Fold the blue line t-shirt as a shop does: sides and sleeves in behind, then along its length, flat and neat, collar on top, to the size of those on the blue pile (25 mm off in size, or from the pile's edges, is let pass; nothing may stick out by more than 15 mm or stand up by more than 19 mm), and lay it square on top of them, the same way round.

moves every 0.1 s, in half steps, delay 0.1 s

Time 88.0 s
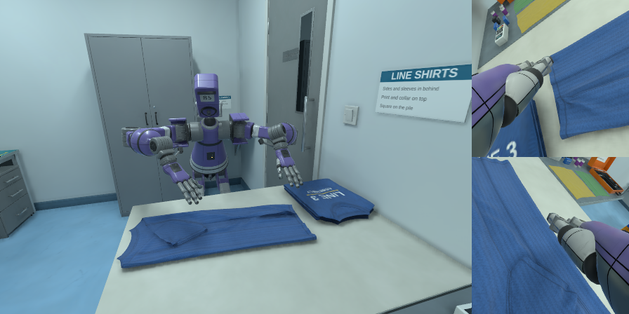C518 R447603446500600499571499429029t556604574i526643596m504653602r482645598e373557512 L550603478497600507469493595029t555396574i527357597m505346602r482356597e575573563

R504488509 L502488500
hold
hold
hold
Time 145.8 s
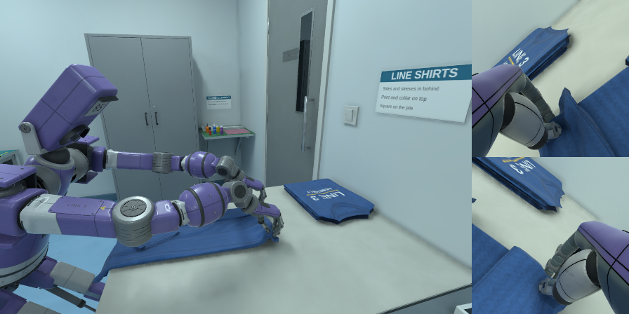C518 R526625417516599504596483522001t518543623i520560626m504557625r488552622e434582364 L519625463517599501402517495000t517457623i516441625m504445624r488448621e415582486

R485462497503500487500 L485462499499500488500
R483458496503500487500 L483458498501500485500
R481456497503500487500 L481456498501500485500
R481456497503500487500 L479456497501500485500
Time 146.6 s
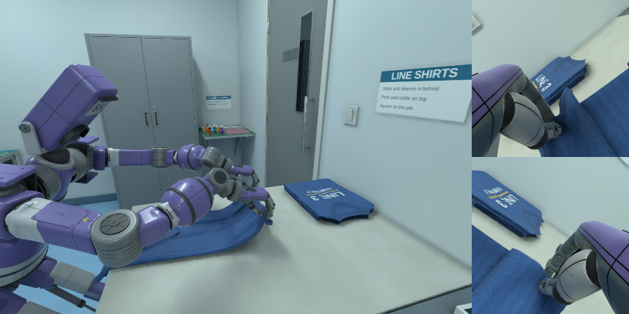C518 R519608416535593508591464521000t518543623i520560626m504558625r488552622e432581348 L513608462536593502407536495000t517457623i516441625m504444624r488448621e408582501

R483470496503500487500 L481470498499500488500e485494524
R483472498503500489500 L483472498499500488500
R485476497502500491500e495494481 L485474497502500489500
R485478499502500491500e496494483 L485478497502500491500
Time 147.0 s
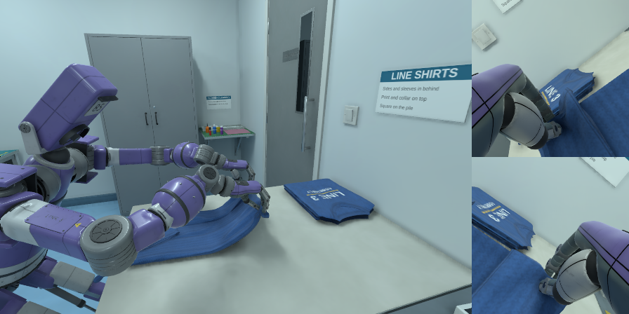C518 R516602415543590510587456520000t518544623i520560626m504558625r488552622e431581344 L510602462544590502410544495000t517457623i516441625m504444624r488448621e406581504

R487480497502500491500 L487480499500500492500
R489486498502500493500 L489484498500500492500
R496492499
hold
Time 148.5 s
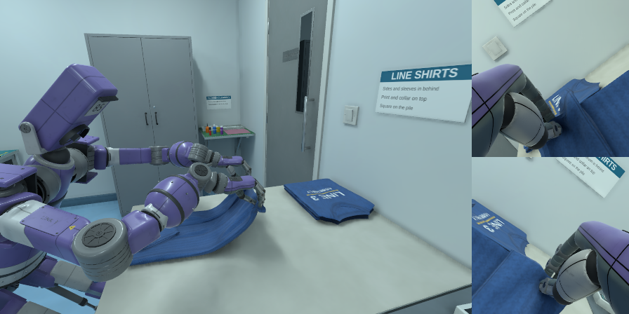C518 R513597415548587511585450519000t518544623i520560626m504558625r488552622e430581340 L507597461550586503414550496000t517457623i516441625m504444624r488448621e404582507

B478500500
B466500500
B457500500
B449500500
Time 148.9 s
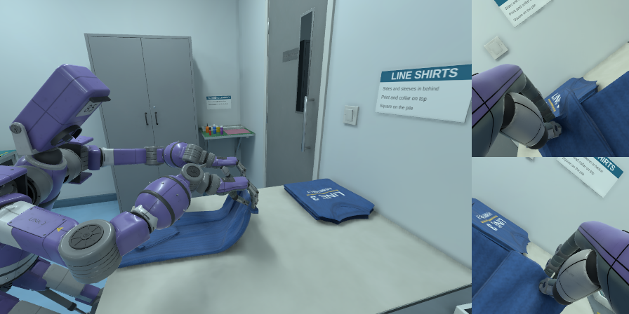C518 R503597413548587511585450519000t518544623i520560626m504558625r488552622e417581339 L496597460550587503414550496000t517457623i516441625m504444624r488448621e391582505

B443500500
B438500500
B434500500
B432500501
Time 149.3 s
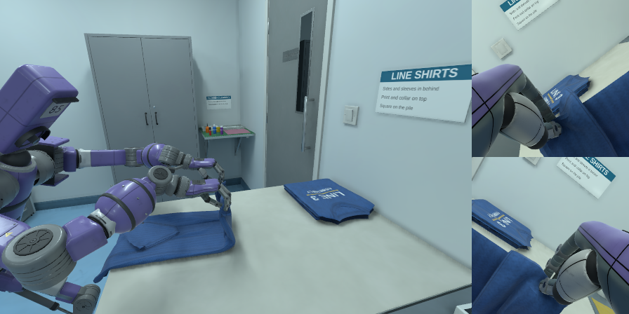C518 R482597410548587511585450519000t518544623i520560626m504558625r488552622e398581336 L475597457550587503414550496000t518457623i516441625m504444624r488448621e372582502

B431500501
B433500500
B437500500
B440500500
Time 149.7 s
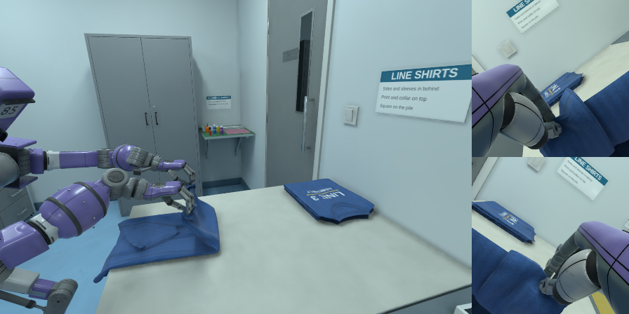C518 R449597406549587511584450520000t518544623i520560626m504558625r488552622e363581331 L443597452550586503414550496000t518457623i516441625m504444624r488448621e337582497

L500500500 B447500500
B455500500
B465500500
B475500500
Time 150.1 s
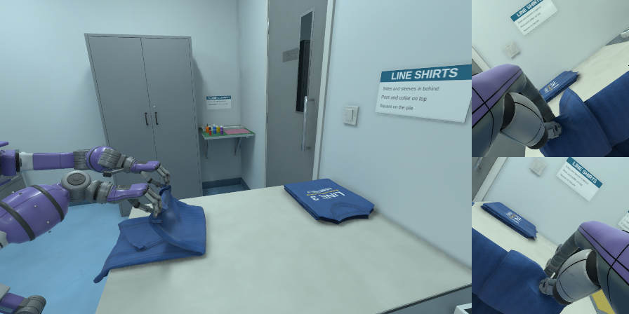C518 R428597403549587511584450520000t518544623i520560626m504558625r488552622e343581328 L421597449550586503414550495000t518457623i516441625m504444624r488448621e317582494

B487500500
hold
hold
hold
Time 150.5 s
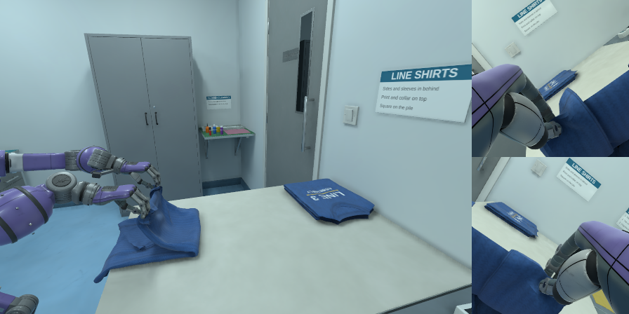C518 R423597402549587511584450520000t518544623i520560626m504558625r488552622e340581327 L416597448550586503414550495000t518457623i516441625m504444624r488448621e314582494

hold
hold
hold
hold
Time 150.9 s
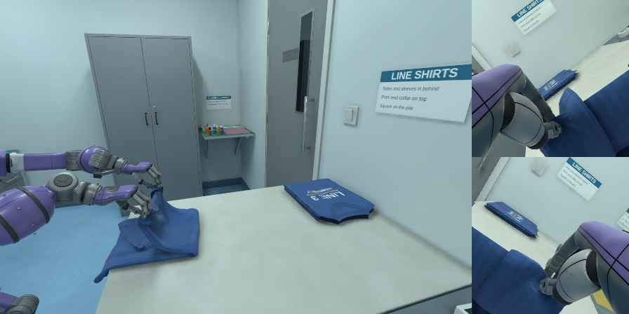C518 R423597402548587511584450520000t518544623i520560626m504558625r488552622e340581327 L417597448550586503414550495000t518457623i516441625m504444624r488448621e314582494

hold
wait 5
R493504498501500498500 L491504498500500498500
R485508496501500494500 L485508496501500494500
R478512495502500491500 L478512495500500492500
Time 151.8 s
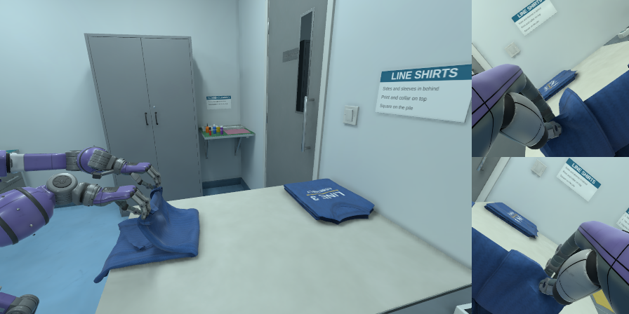C518 R422598401550586512583448519000t518544623i520560626m504558625r488552622e339582326 L415598448552585503415552496000t518457623i516441625m504444624r488448621e313583495

R474512496502500491500 L476514496500500490500
R474514494502500489500 L474514496500500490500
R474516494503500489500 L472516495502500489500
R471520493503500489500t502531482 L469518493502500489500
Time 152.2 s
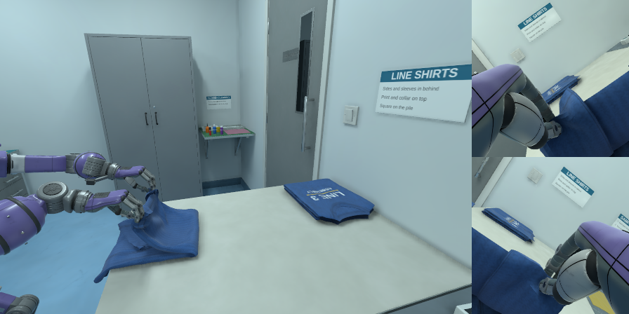C518 R417600401556582513580443519000t518544623i520561626m504558625r488552622e338586323 L411600447557582503418557496000t518456623i516441625m504444624r488448621e310586497

R469520493503500487500 L469520493501500487500
R470522495503500487500 L469522493501500485500
R468526495503500487500e481524480 L470526495501498485500e476526512
R470528495503500487500 L470528495501498485500
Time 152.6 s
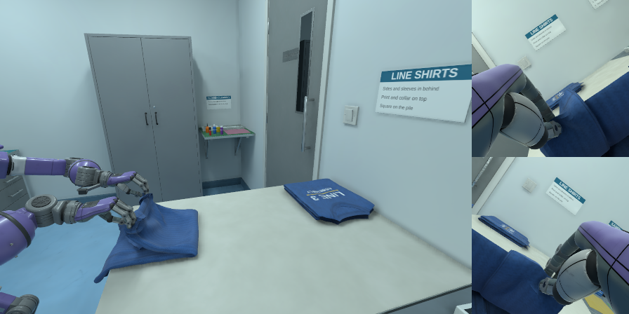C518 R410605399564575515573434517000t518544623i520561626m504558625r488552622e333593317 L404605445566575504425566496000t518456622i516441625m504444624r488448621e304594500

R469530493503500485500 L470530495501500485500
R468534495503500485500 L468534495501500485500
R470534495504500485500 L470534495500500484500t502470483
R472534496504500485500 L472536496500500484500
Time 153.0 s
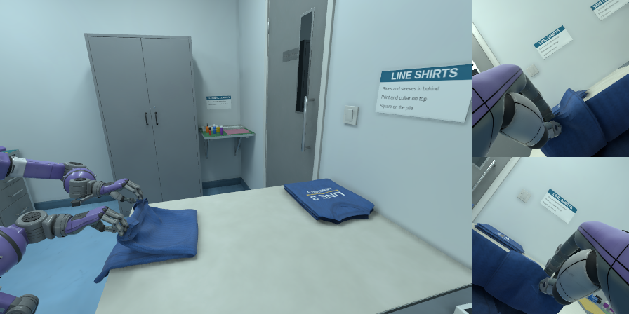C518 R404611398572567517566426515000t518544623i520561626m504558625r488552622e328600314 L397611445574567504433574496000t518456622i516441625m504444624r488448621e298601502

R470534497504500483500 L472536496503500485500
R472534496504500485500 L472532496503500485500
R472532496503500485500e480526493 L472532496501500485500i504523491
R477528497501500487500 L476528496501500487500e480520501
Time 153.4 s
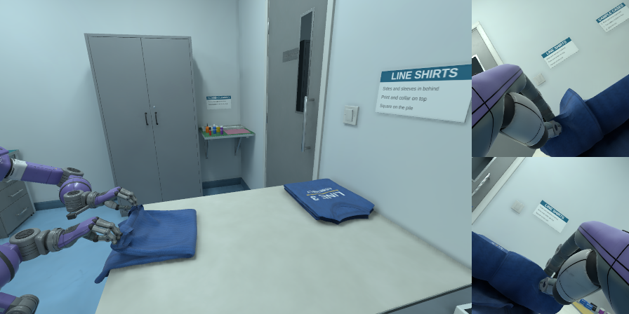C518 R399617397578559519558420513000t518544623i520561626m504558625r488552622e323606313 L392617444580559505441580497000t518456622i516441625m504444624r488448621e294607501

R477526497502500491500 L477528497502500489500
R479524497502500493500 L479524497500500492500i504523490m501510496
R481522497502500493500 L481524497501500494500r500501500
R483522496502500493500 L483520498501500494500t502470483
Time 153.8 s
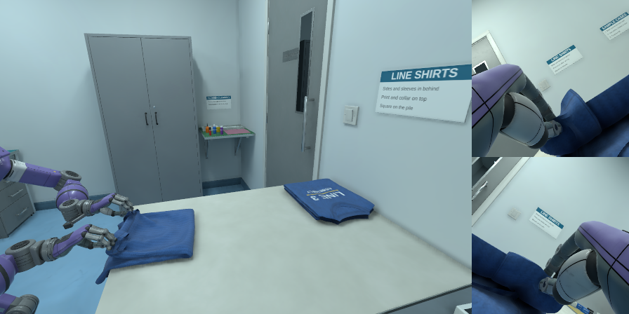C518 R394623397583553520552415512000t518544623i520561626m504558625r488552622e319611312 L387623443585553505447585497000t520456622i519441626m504445625r488448621e289612501

R485520496501500494500 L483518498500500492500
R485516497501500494500 L485516497501500494500i499524489
R485514499501500494500 L487514497501500494500m500510495
R487512499501500494500 L489512498
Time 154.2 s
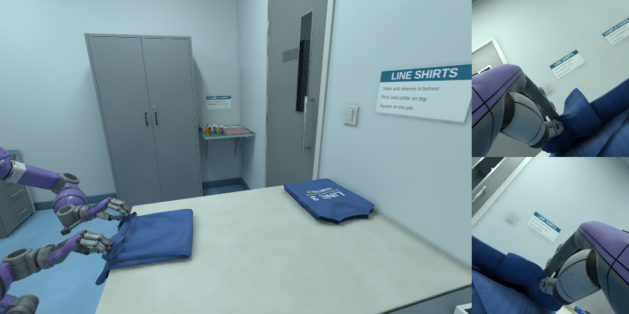C518 R391626396585549520547413511000t518545623i520561626m504558625r488552622e316614312 L384626443587549505452587497000t522456623i523441626m504445625r488449621e286615501

R491512498501500496500 L489512498499500496500
R496506499 Lt499469482
R498502500
hold
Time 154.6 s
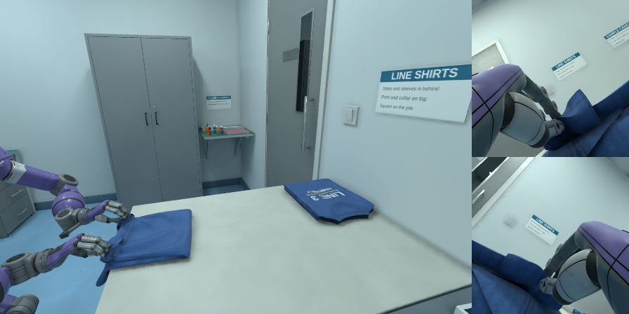C518 R389628396586547520546412511000t518545623i520561626m504558625r488552622e315615312 L383628442588547505453588497000t522456622i524441626m504446624r488449621e285616500

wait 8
R502502500 L502502500
R504504499 L504504499
R505506497 L505506497
R507506496 L507506496
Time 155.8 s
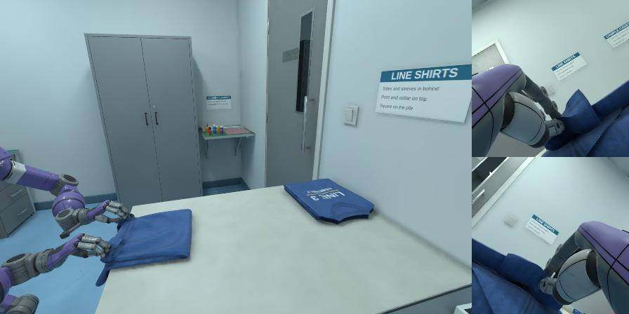C518 R390628396586547520546412511000t518545623i520561626m504558625r488552622e315615312 L383628442588547505453588497000t522455622i524441626m504446624r488449621e285616500

R507506496 L508508498
R507506496 L508506498
R505506497 L505506497
R506506499 L505504497
